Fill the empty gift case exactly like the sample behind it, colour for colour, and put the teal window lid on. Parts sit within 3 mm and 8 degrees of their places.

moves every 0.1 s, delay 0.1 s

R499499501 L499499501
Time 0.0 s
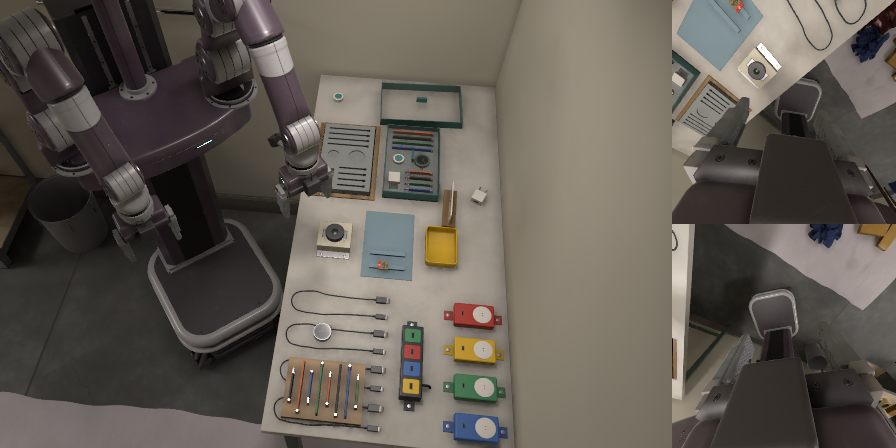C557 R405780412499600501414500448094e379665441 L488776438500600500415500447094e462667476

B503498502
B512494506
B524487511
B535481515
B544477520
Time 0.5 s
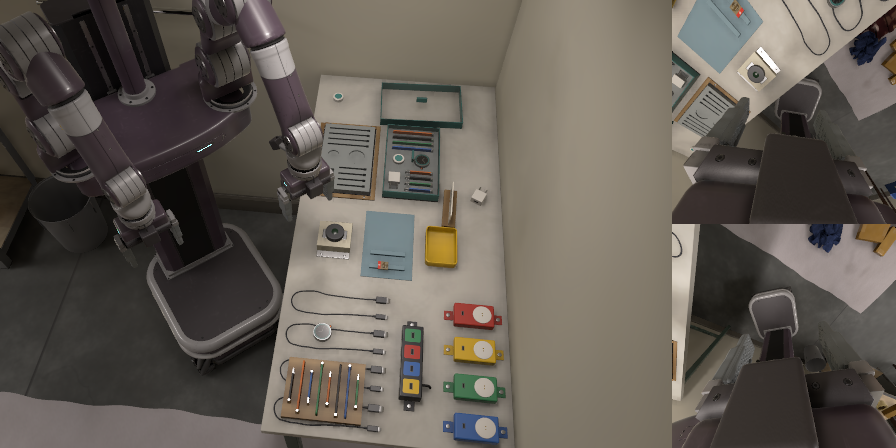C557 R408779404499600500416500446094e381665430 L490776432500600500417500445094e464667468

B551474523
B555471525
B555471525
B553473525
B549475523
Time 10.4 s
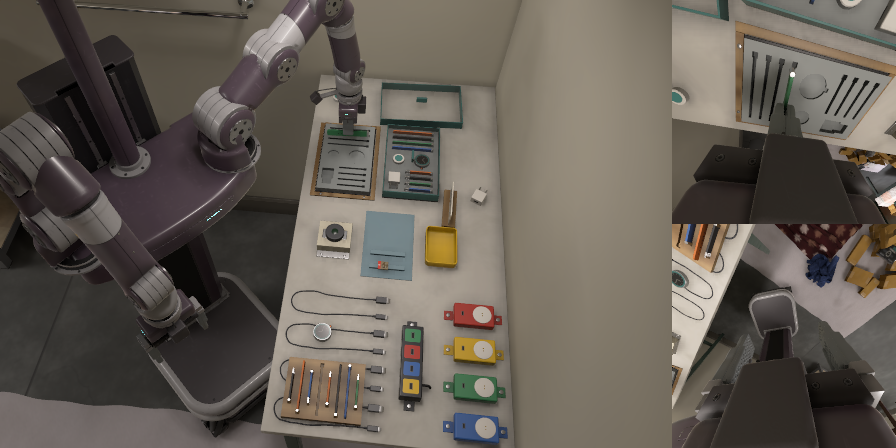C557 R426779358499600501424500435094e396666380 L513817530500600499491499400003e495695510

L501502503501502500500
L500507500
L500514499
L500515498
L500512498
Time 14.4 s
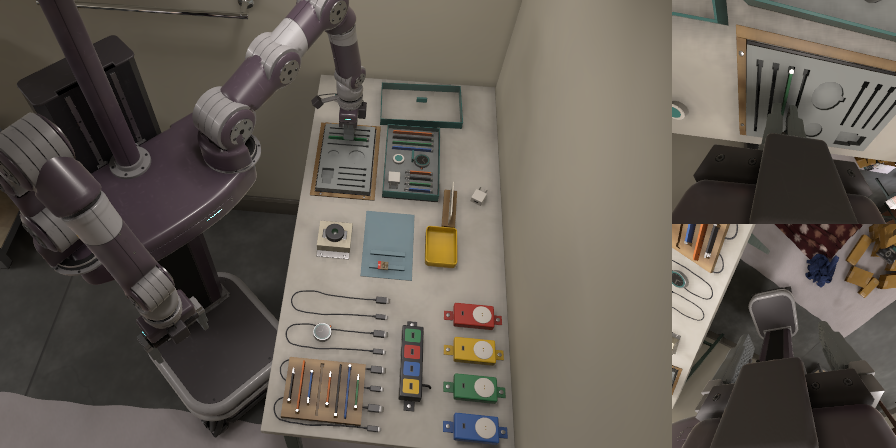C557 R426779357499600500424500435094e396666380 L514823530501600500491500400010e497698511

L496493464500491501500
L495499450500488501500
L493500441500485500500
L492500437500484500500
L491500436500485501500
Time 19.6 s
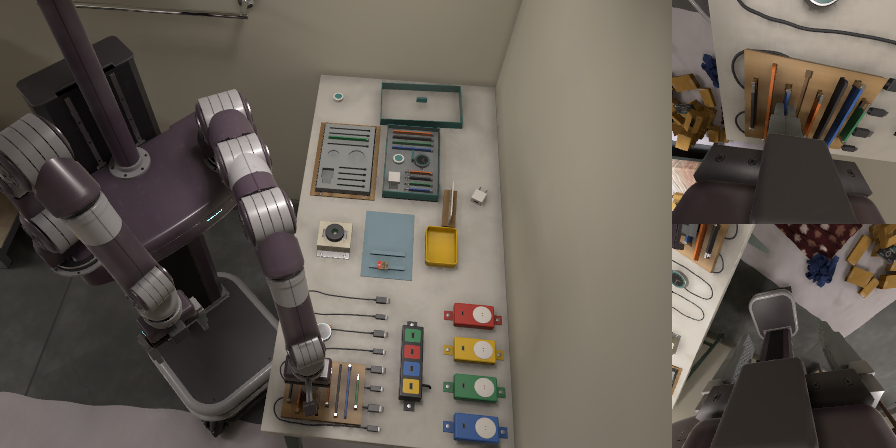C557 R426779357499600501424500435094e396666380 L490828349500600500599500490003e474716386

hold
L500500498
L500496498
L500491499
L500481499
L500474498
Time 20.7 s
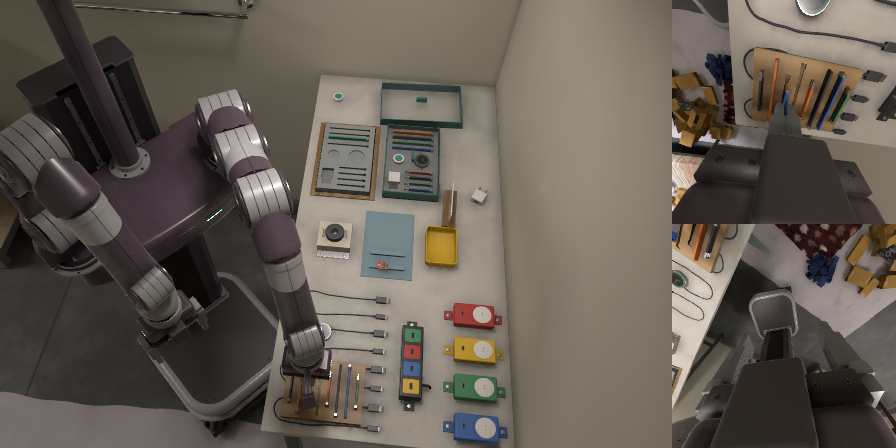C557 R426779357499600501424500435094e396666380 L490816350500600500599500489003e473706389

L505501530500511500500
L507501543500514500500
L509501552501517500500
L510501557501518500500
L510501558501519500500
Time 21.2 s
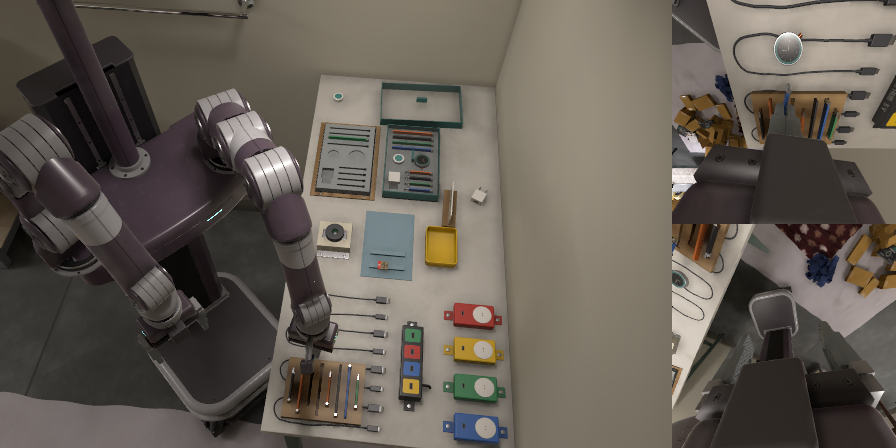C557 R426779357499600501424500435094e396666380 L493816369500600499595500468003e478698395

L510500558501519500500
L510500558501519500500
L509501559501519499500
L510501559501519499500
L510501558502518500500
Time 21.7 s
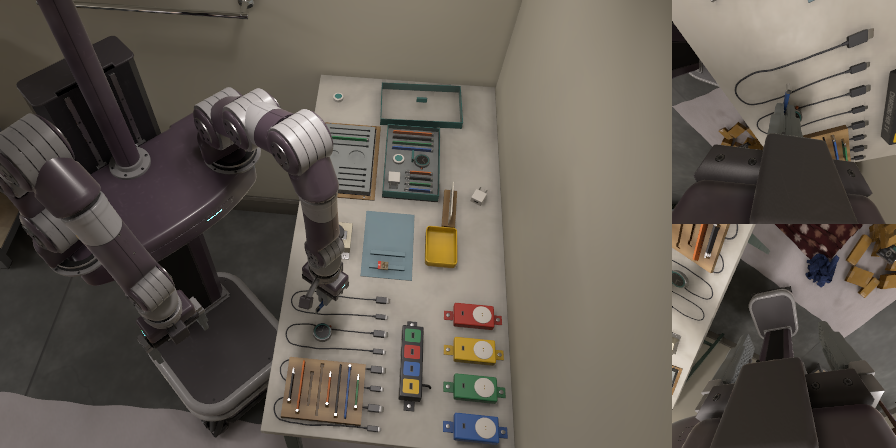C557 R426779357499600501424500435094e396666380 L500816404500600499575499434003e493691412

L510501558502518500500
L510501558501519500500
L509501558501519500500
L509501558501519500500
L510500558501518499500
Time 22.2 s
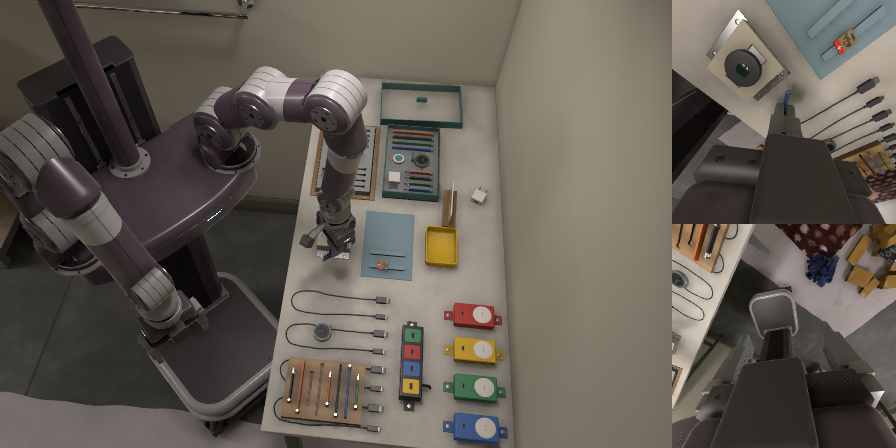C557 R426779357499600501424500435094e396666380 L505817436499600499548499412003e508690437

L510500558502518499500
L510501558502519500500
L510501558502519500500
L510501557501519500500
L510501555501518500500
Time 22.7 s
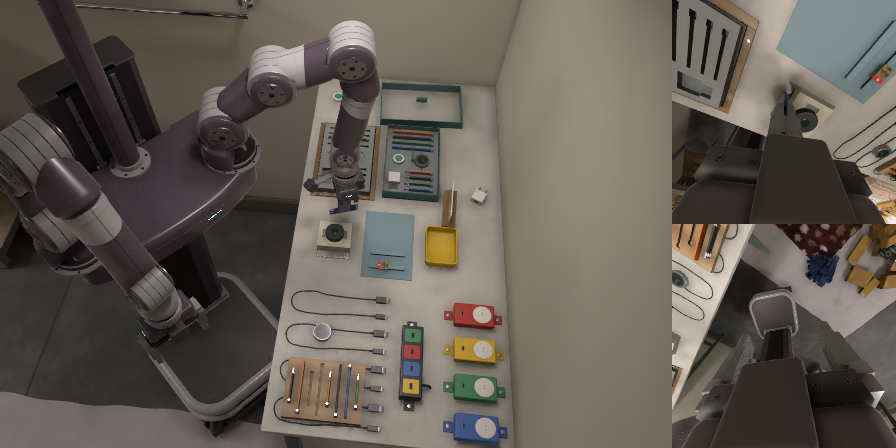C557 R426779357499600501424500435094e396666380 L511816468500600499515499401003e511690469

L509501551501517500500
L507503538502513500500
L505507525502509500500
L504514512501505500500
L502519504501502500500
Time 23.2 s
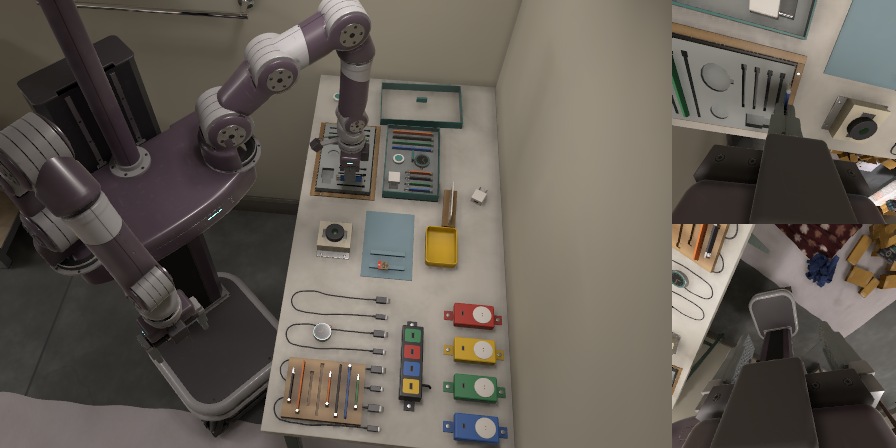C557 R426779357499600501424500435094e396666380 L514819489500600499491499400003e509693485

L501516500
L500510499
hold
hold
L500500499
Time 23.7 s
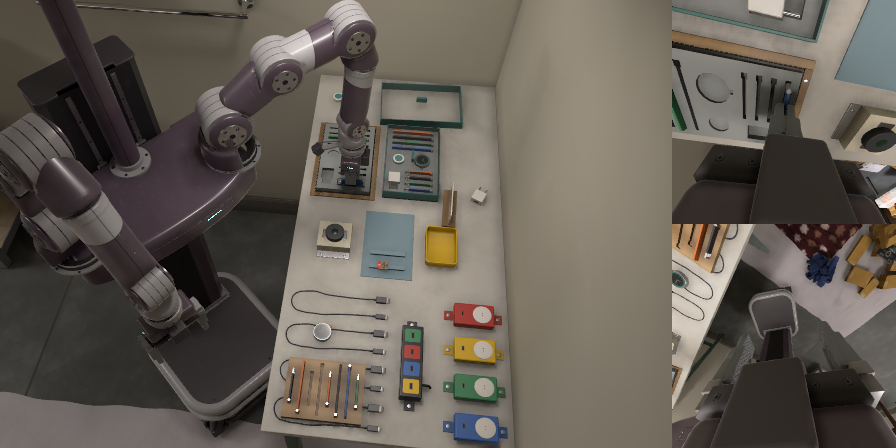C557 R426779357499600501424500435094e396666380 L514825490500600500490500401003e511698486

hold
hold
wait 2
L500499499
hold
hold
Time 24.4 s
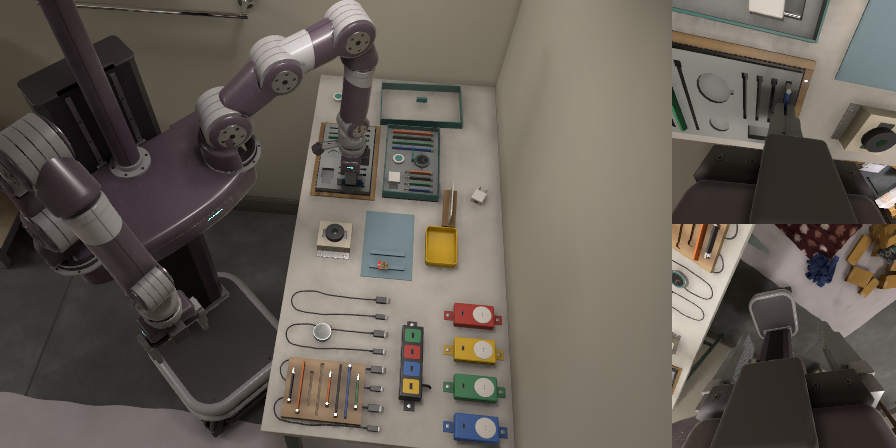C557 R426779357499600501424500435094e396666380 L515824490500600500490500401003e511698486

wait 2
L499501498
L499502498
L500503498
L500504499
L500504499
L500504499
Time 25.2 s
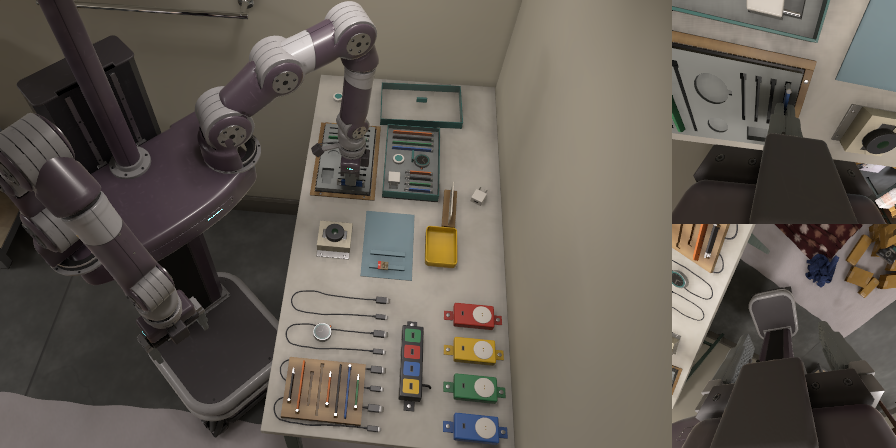C557 R426779357499600501424500435094e396666380 L514826490500600500490500401003e511699486

L500506499
L500506499
L500505498
L500503498
hold
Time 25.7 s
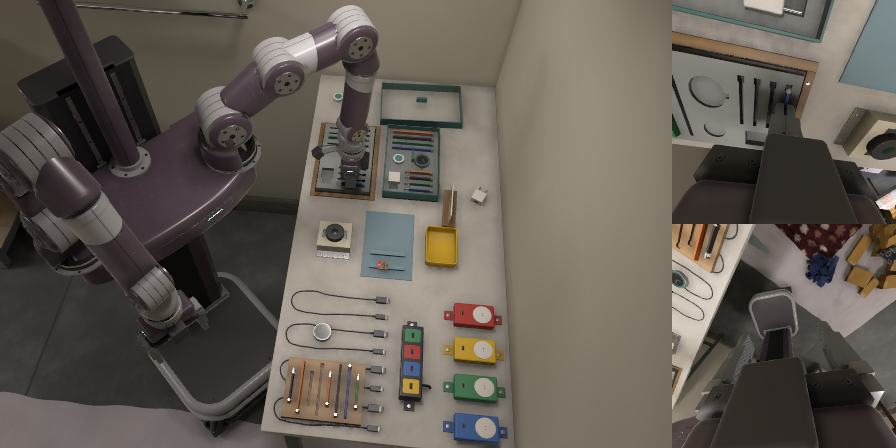C557 R426779357499600501424500435094e396666380 L514829490500600500490500401003e512702486

L500500499
hold
hold
L500500499500500500510
L500500499500500500507
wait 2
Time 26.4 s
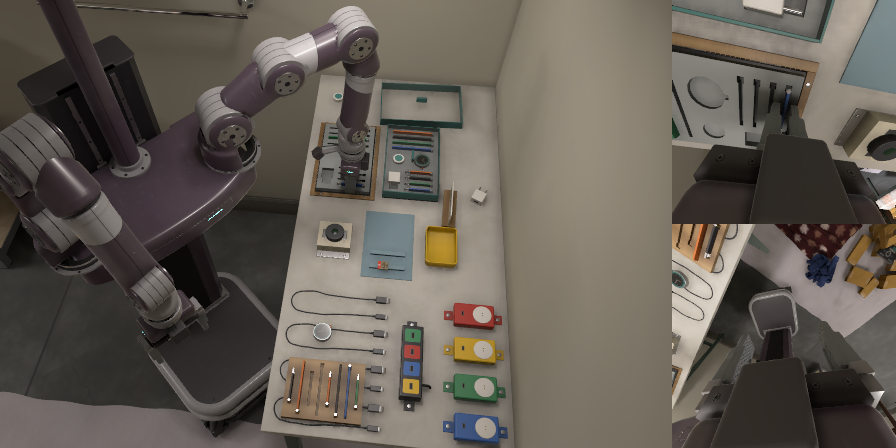C557 R426779357499600501424500435094e396666380 L515829490500600500490500401010e512702487

L500497498
L500492498
L499485497500501500500
L499479494500502500500
L499480485501505500500
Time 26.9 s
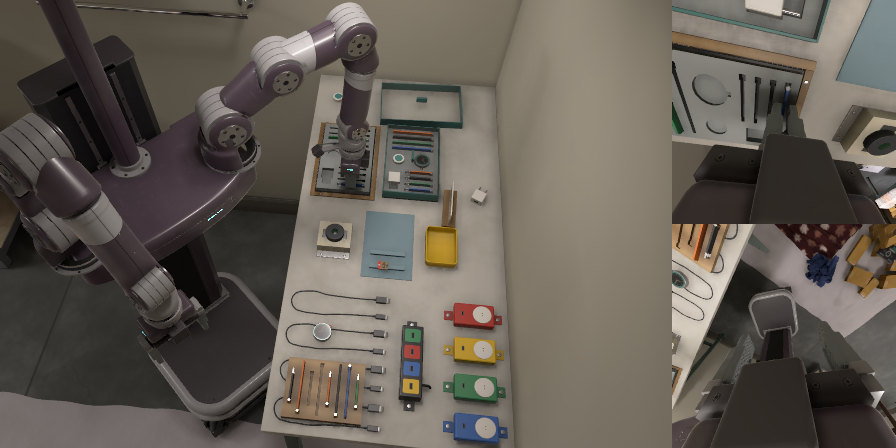C557 R426779357499600501424500435094e396666380 L514824489500600499489499401010e510696485

L497489471501510500500
L495497456500514500500
L496500445500517500500
L495501438500519500500
L494501436500520500500
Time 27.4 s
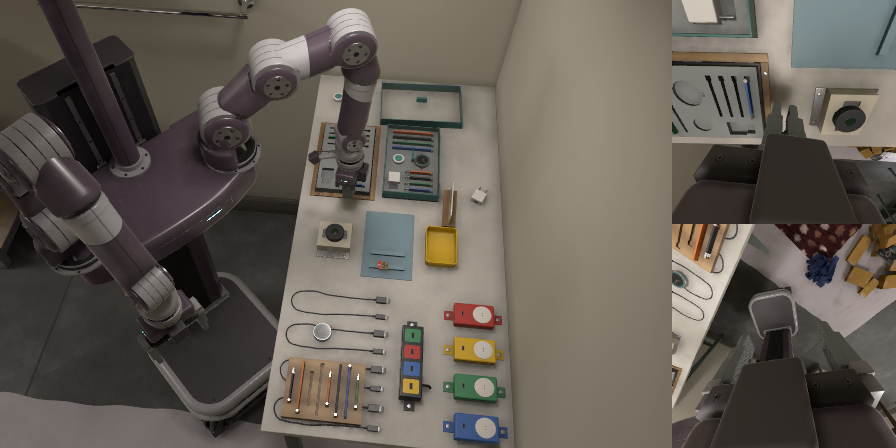C557 R426779357499600500424500435094e396666380 L512820469500600500466500406010e513693463

L494500435499520500500
L494500436499520501500
L494501436499520500500
L495501436499520500500
L495501436499520500500
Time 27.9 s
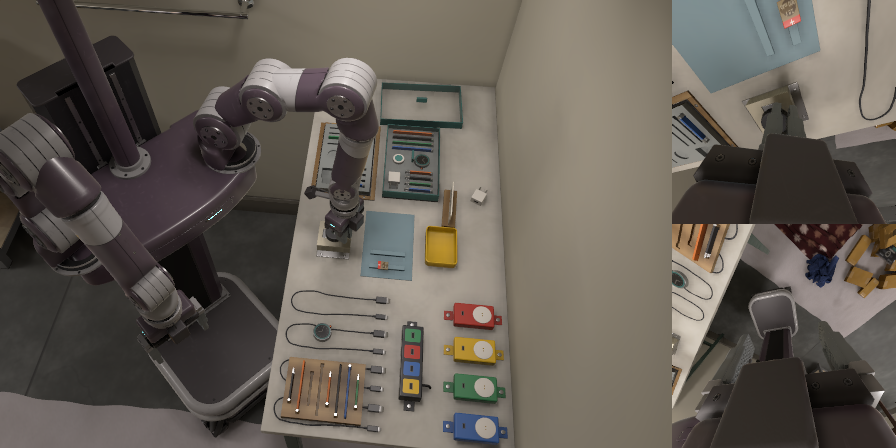C557 R426779357499600500424500435094e396666380 L509820435500600501434501425010e506693430

L495501436499520500500
L496501436500520500500
L496501436500519500500
L495502436500520499500
L494502434500520500500
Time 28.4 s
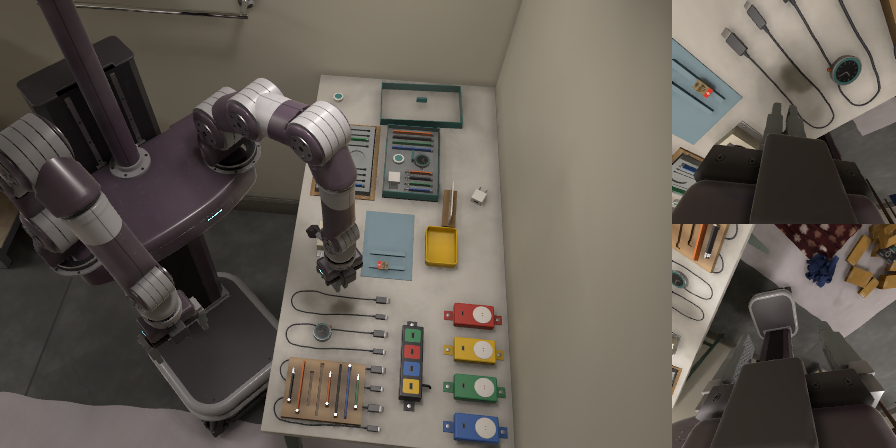C557 R426779357499600500424500435094e396666380 L506820401500600500412500453010e493696408

L494501433499520500500
L494501434499520500500
L494501435499520501500
L494502435499520501500
L495502441499518500500
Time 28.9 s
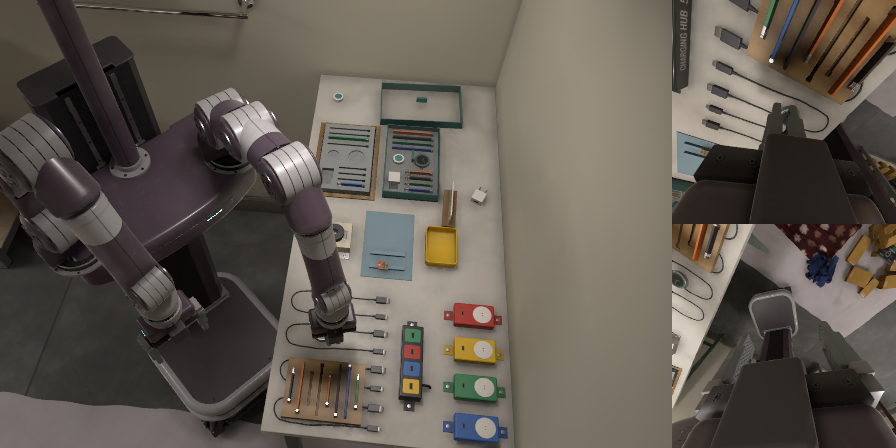C557 R426779357499600500424500435094e396666380 L502819367500600501401500489010e482705394

L497502451499516500500
L498501465499512500500
L499501480499506500500
L501504491499502500500
L501509496500501500500
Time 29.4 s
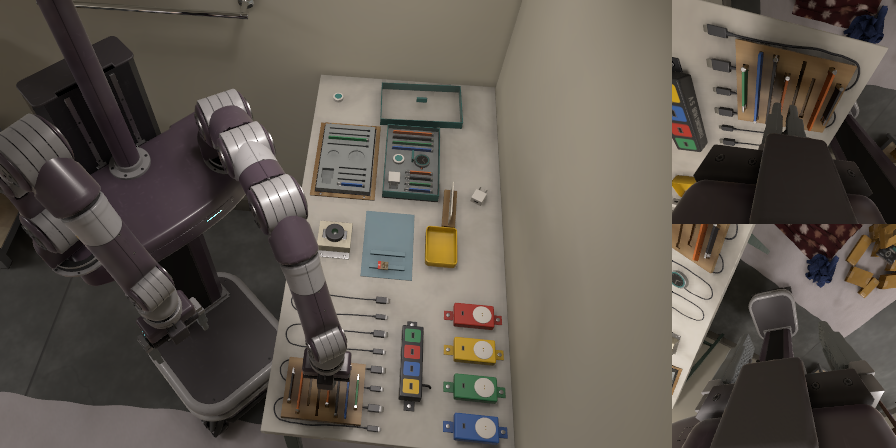C557 R426779357499600500424500435094e396666380 L500819349500600500400500510010e479713389

L501511497
L500511498
L500508498
hold
hold
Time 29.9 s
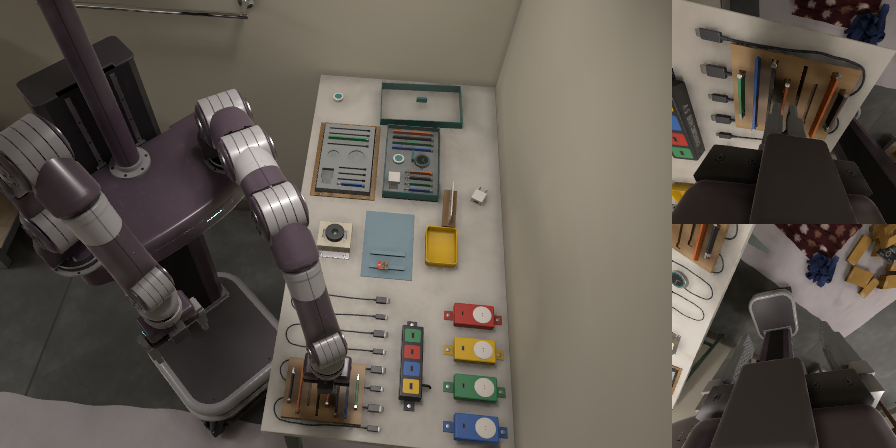C557 R426779357499600501424500435094e396666380 L500824348500600500401500510010e479716389

hold
hold
hold
L500502498
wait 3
L501504498
L502507498
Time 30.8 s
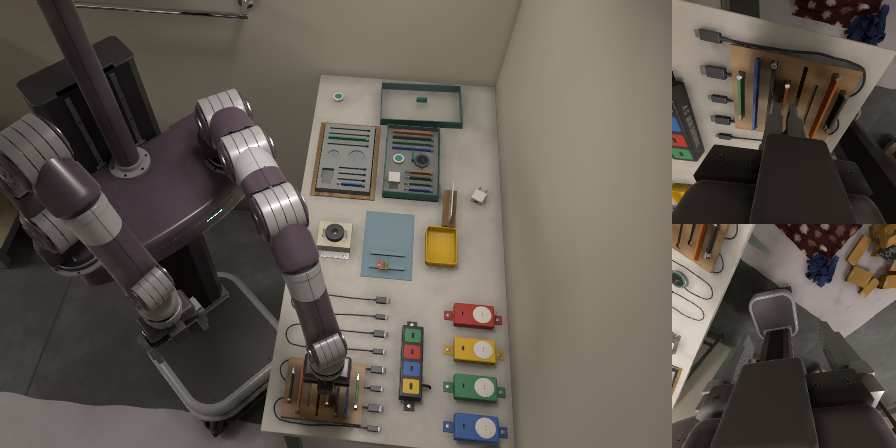C557 R426779357499600501424500435094e396666380 L500824348500600500401500510010e479717388

L501509498
L500509498
L500508499
L500506499
hold
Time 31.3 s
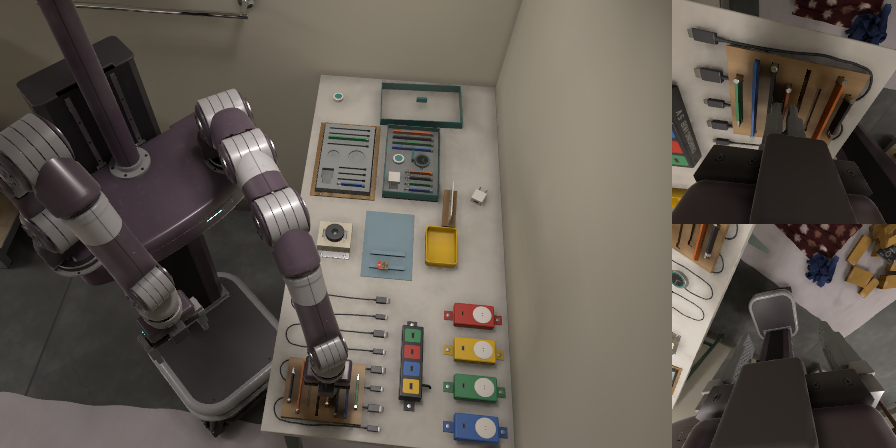C557 R426779357499600501424500435094e396666380 L500828348500600500401500510010e480720388

L500502498500500500490
hold
hold
hold
L501500498
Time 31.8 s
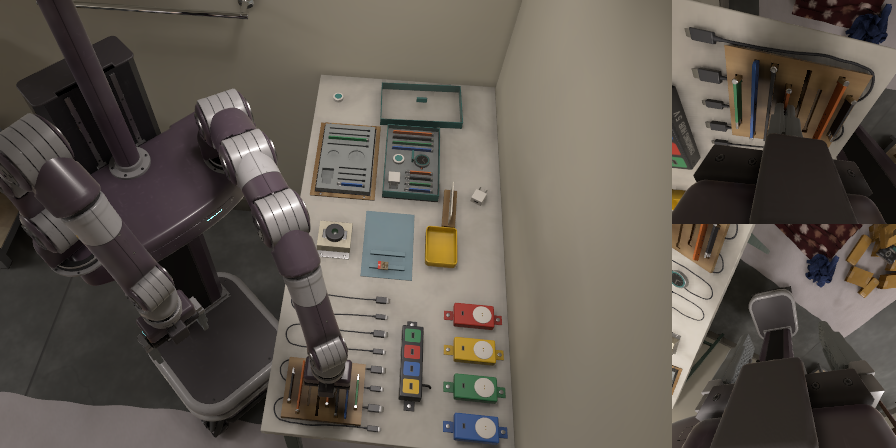C557 R426779357499600501424500435094e396666380 L500828348500600500401500510003e480720388

L501496498
L500491498
L500481498
L500473498
L500477499
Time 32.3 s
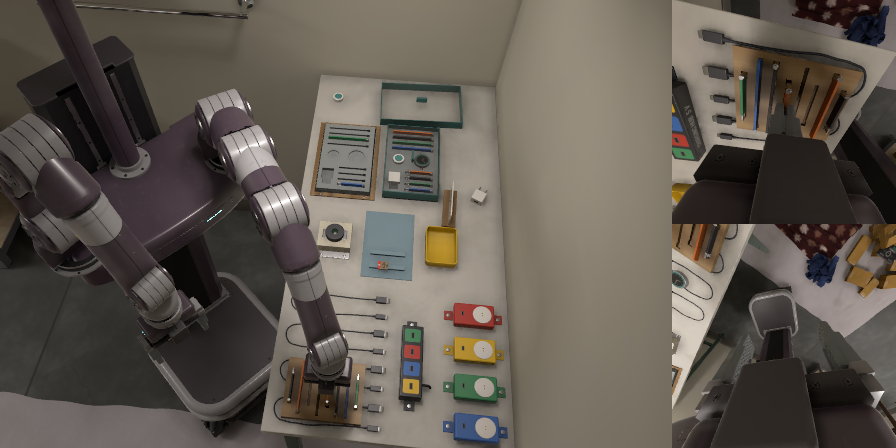C557 R426779357499600501424500435094e396666380 L501822348500600500401500510003e479716389

L500487499
L500495501500499500500
L501499506500497500500
L502501518500493500500
L503501531501489500500
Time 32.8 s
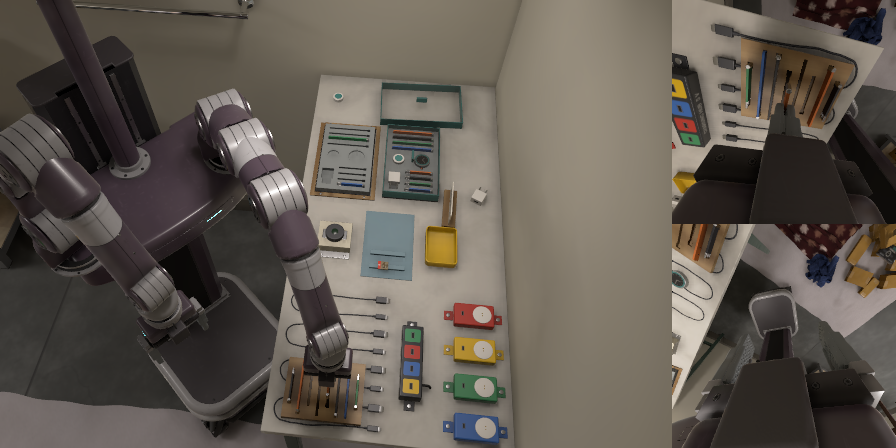C557 R426780357499600501424500435094e396666380 L501816352500600499400500505003e480708391

L505501545501486500500
L505501554501484500500
L505500558501484500500
L505500559501483500500
L505501559501483500500
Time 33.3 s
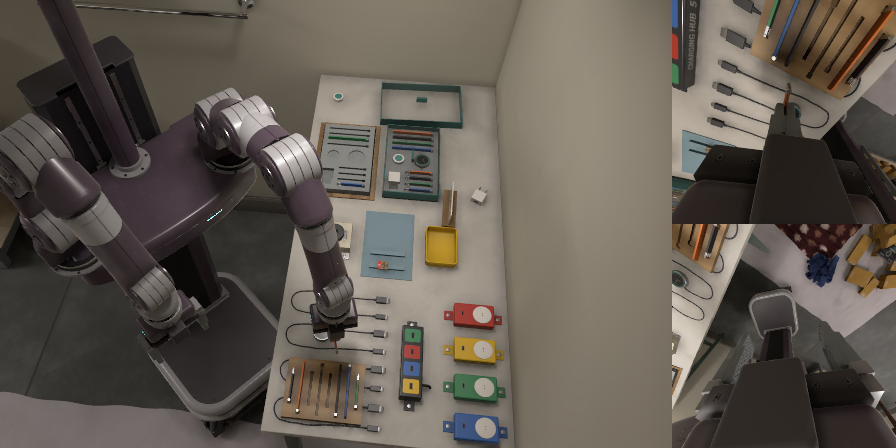C557 R426779357499600501424500435094e396666380 L504816381500600499403500476003e486696402

L505501559501483500500
L506501559501483500500
L506501559501483500500
L505501560502483500500
L505500559501483500500
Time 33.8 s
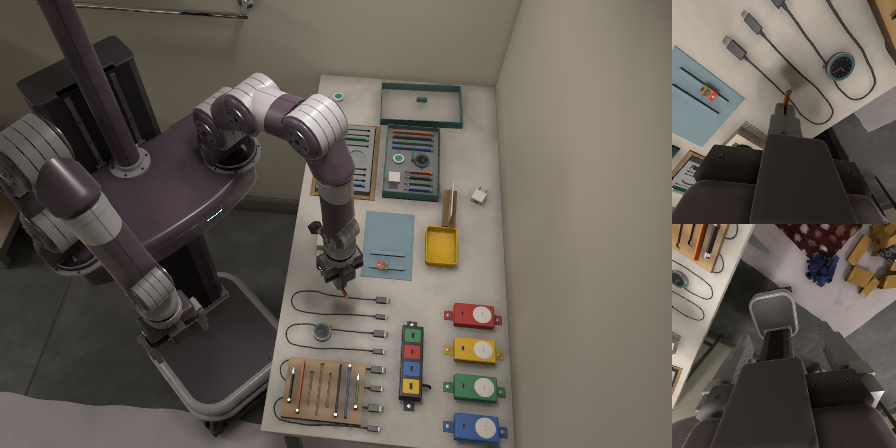C557 R426779357499600501424500435094e396666380 L507816414500600499415500447003e497691419

L506500559501483500500
L506501559501483500500
L506501559501483500500
L506500559501482500500
L506500559502482500500
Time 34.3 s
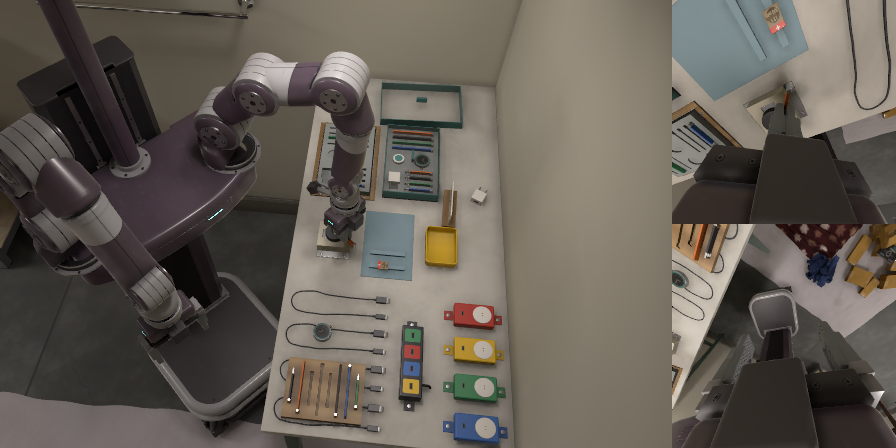C557 R426779357499600501424500435094e396666380 L511816447500600499436499423003e508690446

L505501559502483500500
L506501559501483500500
L506501559501483500500
L506501559501483500500
L506500559501483500500
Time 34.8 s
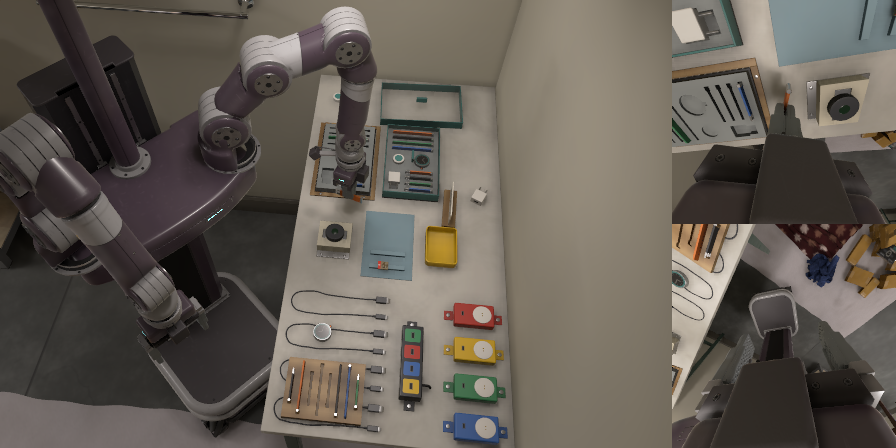C557 R426779357499600501424500435094e396666380 L513817479500600499464499407003e507690475

L507500557501483500500
L506500552501484500500
L505504539501488500500
L503508527501492500500
L502514514501495500500
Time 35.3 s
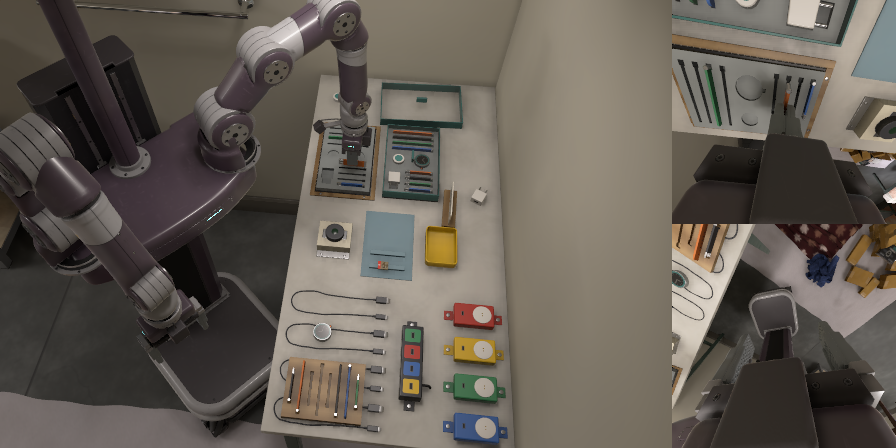C557 R426779357499600501424500435094e396666380 L516818503500600499488499401003e503693493

L501518504
L501516499
L501510499
hold
hold
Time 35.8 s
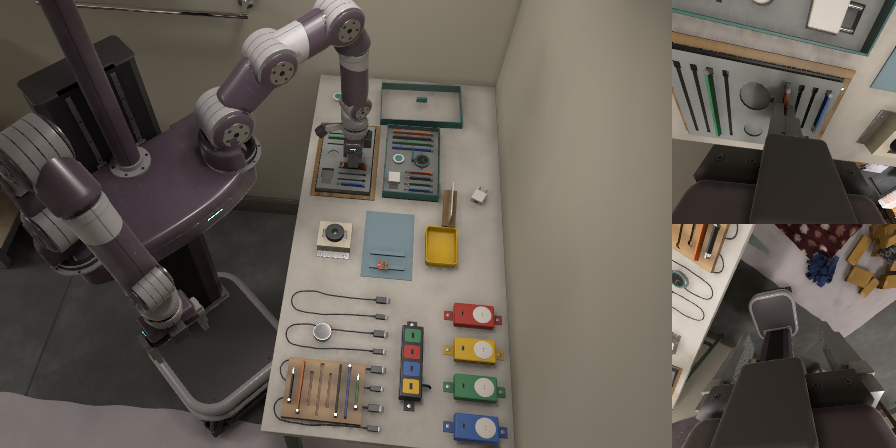C557 R426779357499600501424500435094e396666380 L516825505500600500490500401003e505699496

L500500498
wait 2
L500500499
L500499499
hold
L500499499
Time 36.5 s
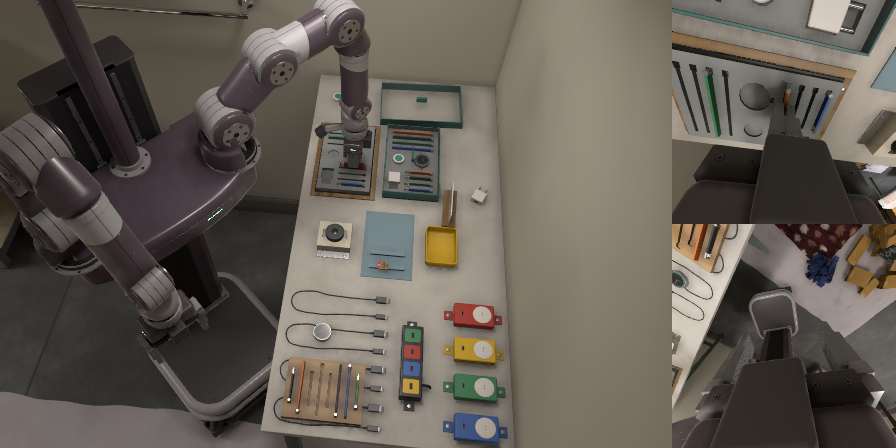C557 R426779357499600501424500435094e396666380 L516825505500600500490500401003e505699495

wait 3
L499500499
L498501499
L498502498
L499503498
L500503498
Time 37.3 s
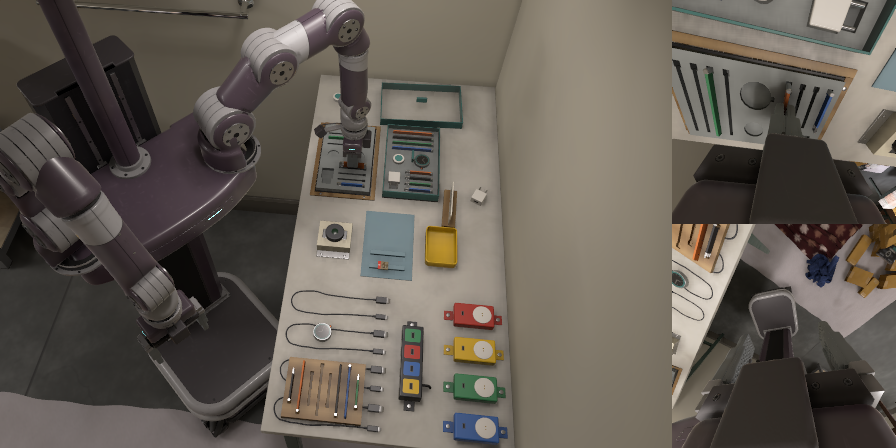C557 R426779357499600501424500435094e396666380 L516825505500600500490500401003e505699496

L500504499
L500505499
L499505499
L499505498
L500505498
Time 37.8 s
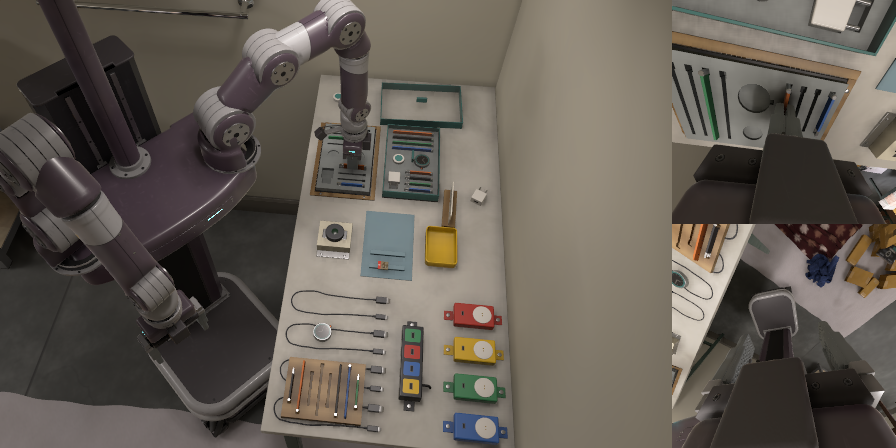C557 R426779357499600501424500435094e396666380 L516828505500600500490500401003e506702497

L500503498
hold
hold
L500500499500500500510
L500500499500500500507
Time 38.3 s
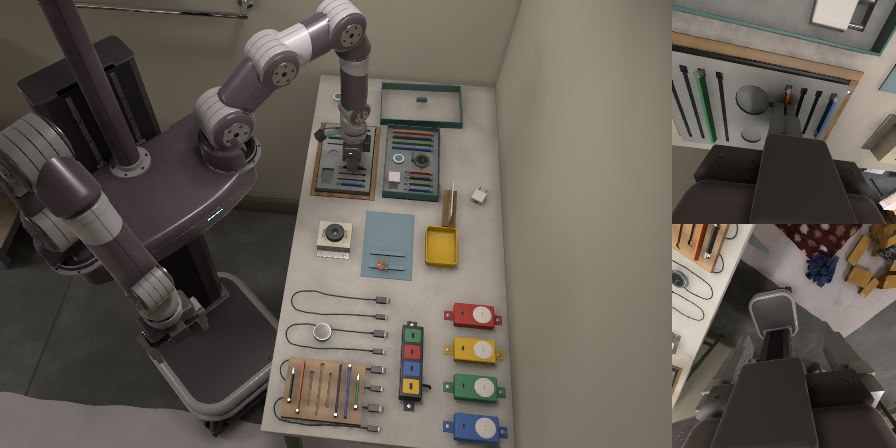C557 R426779357499600501424500435094e396666380 L516829505500600500490500401003e506703497

hold
hold
hold
L500495499
L500489499
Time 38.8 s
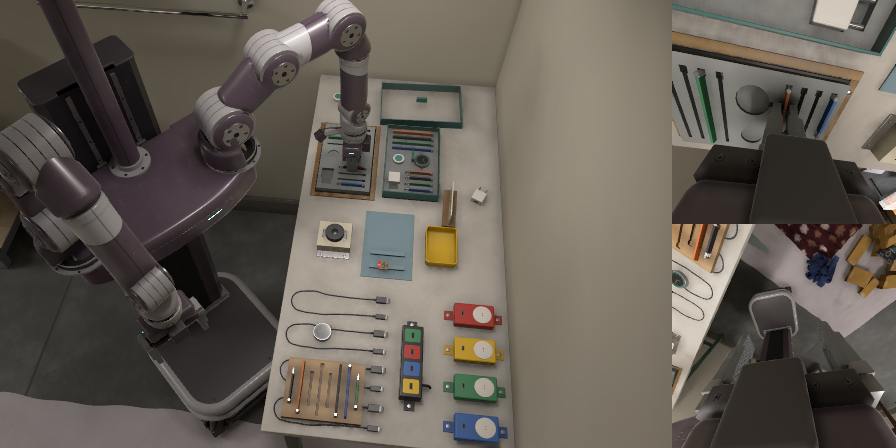C557 R426779357499600501424500435094e396666380 L516829505500600499490499401010e506703497

L500482498
L500478498
L500483499
L500492497501501501500
L499498491501503500500
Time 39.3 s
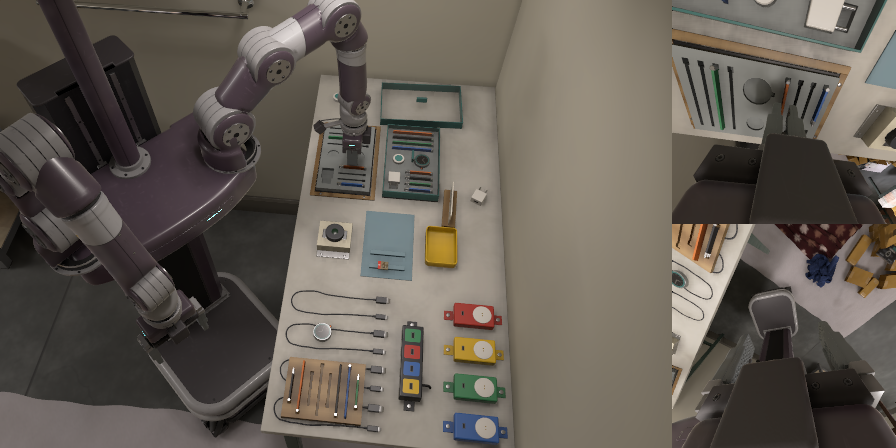C557 R426779357499600501424500435094e396666380 L516820505500600500490500401010e503694494

L497500482500505500500
L494500468500510500500
L491500455500514500500
L490500445501516500500
L489500441501516501500
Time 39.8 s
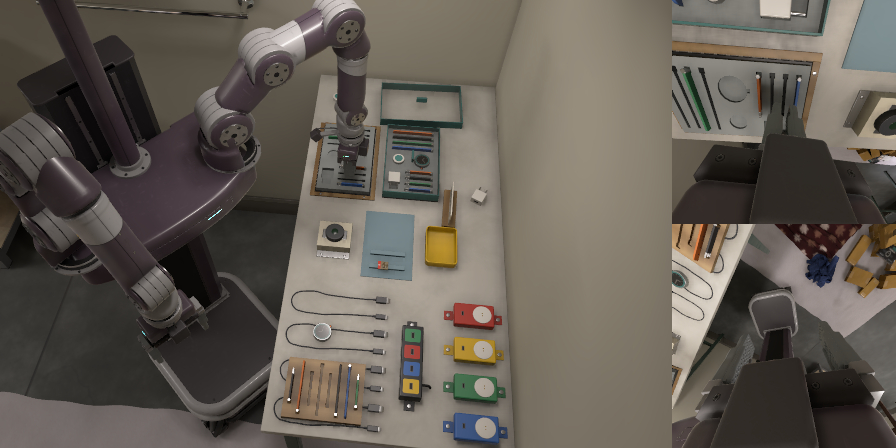C557 R426779357499600500424500435094e396666380 L513820489500600500473500404010e507693482

Re499499504 L489499439500517501500e513501456
L489500438499517500500
L489500438499517500500
L488500438499517500500
L489500439499517500500
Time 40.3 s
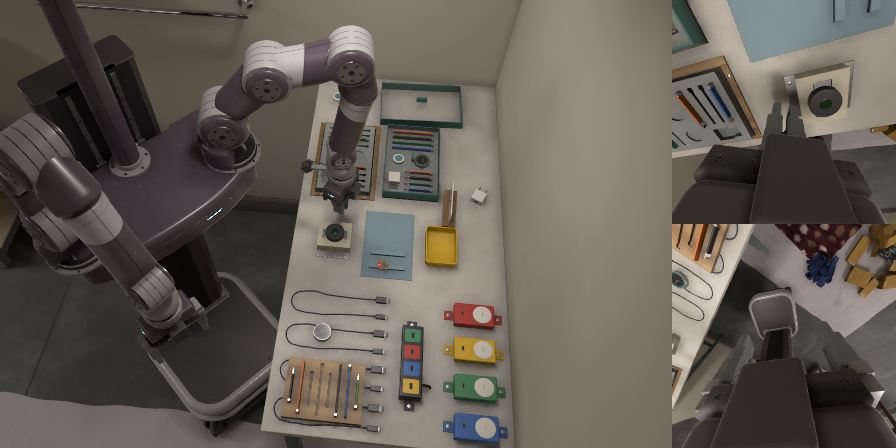C557 R426779357499600500424500435094e396666380 L506820457500600501444501417010e510693450

L489501439499518500500
L489501439499517500500
L489501438499517500500
L489500438499517500500
L490500438499517501500
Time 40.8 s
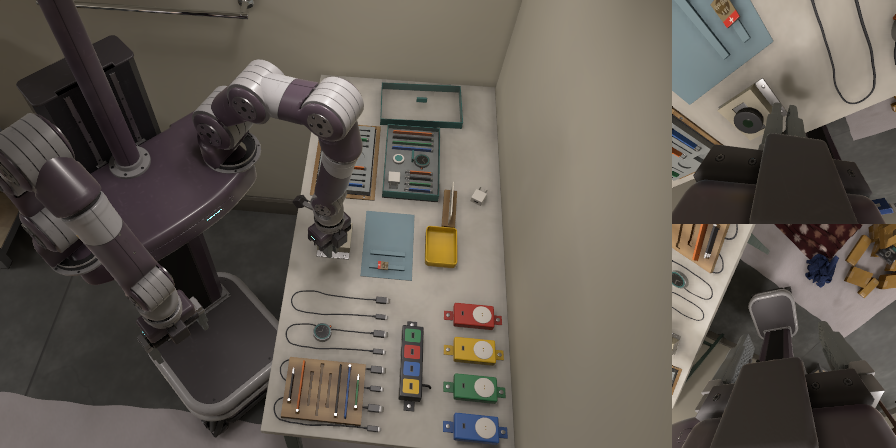C557 R426779357499600500424500435094e396666380 L499820425500600501421501439010e497693419

L490501439499517501500
L491501439499517500500
L491501439500517499500
L490500437500518499500
L488501437499518500500
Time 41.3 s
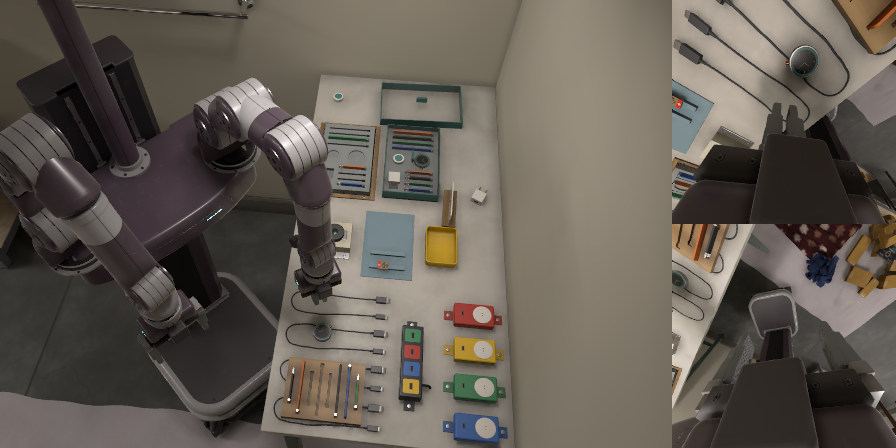C557 R426779357499600500424500435094e396666380 L494820393501600501406501467010e482696402

L488501437499517501500
L488501437499517501500
L489501439499517501500
L490501445499516500500
L491502453499514500500
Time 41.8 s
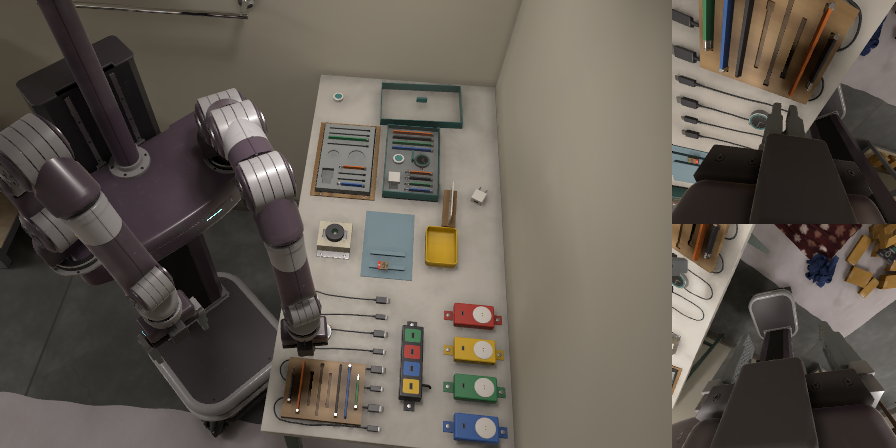C557 R426779357499600500424500435094e396666380 L487820361500600501400500498010e472704391

L494506468499509500500
L498509481499505500500
L500510491
L500509496
L500506498
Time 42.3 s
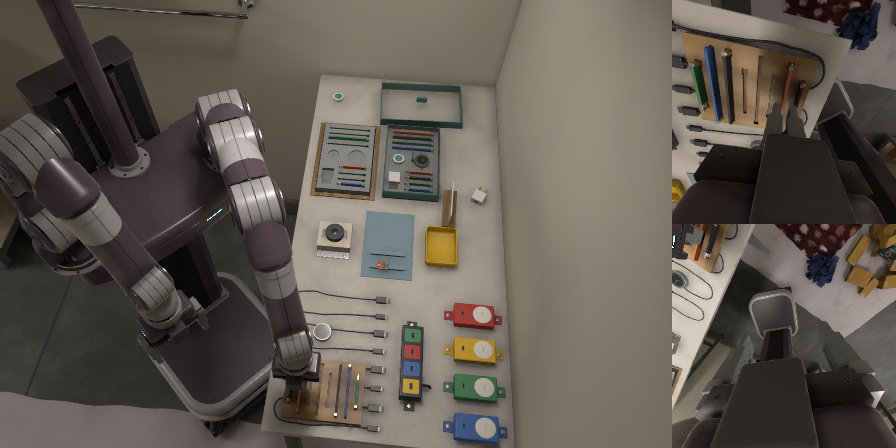C557 R426779357499600500424500435094e396666380 L485823350500600500400500510010e470711387

hold
hold
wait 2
L501502498
hold
L500502498
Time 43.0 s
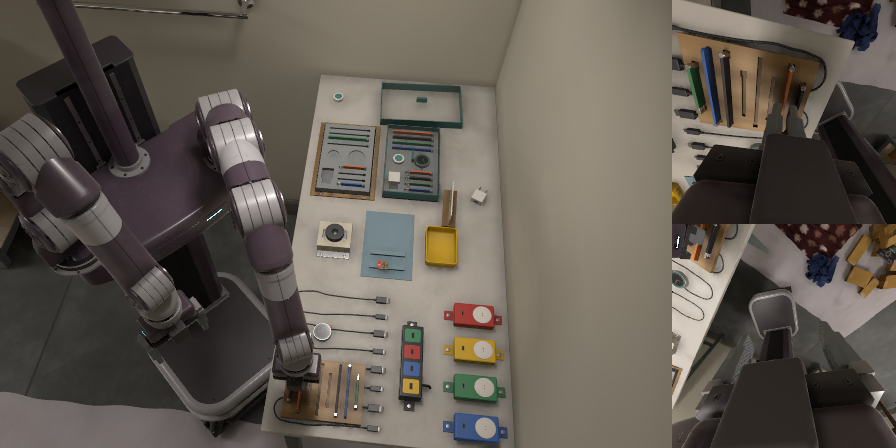C557 R426779357499600501424500435094e396666380 L485824350500600500400500510010e470712387

hold
L500501498
hold
L500502498
L500503498
L500506498
L500510499500501500500
L500511499
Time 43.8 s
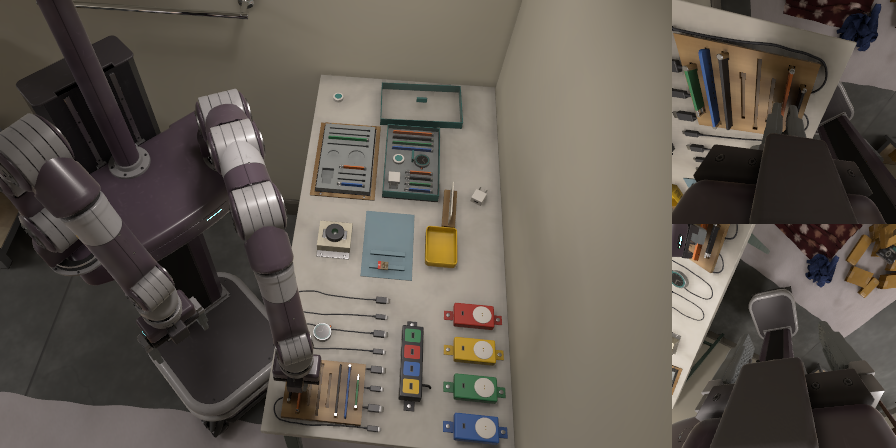C557 R426779357499600501424500435094e396666380 L485826350500600500401500510010e470714387

L500508498
L500505498
hold
L500501499501500500490
hold
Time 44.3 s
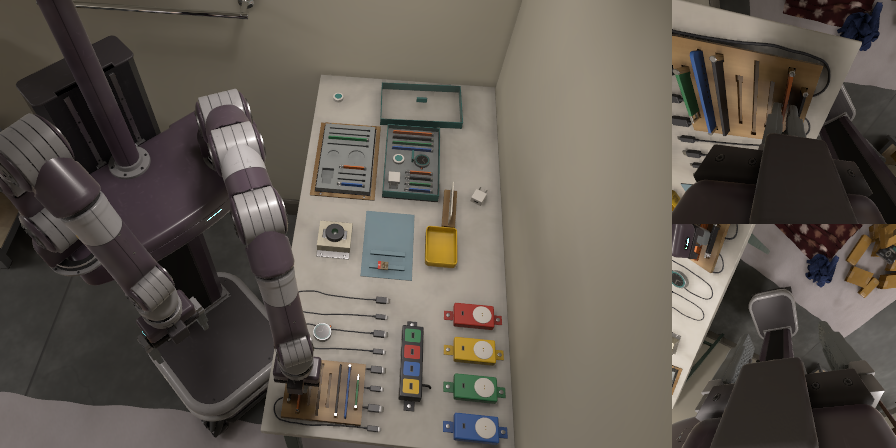C557 R426779357499600501424500435094e396666380 L485828350500600500401500511003e471716386

hold
hold
L500499498
L500494498
L500485498
L500474498
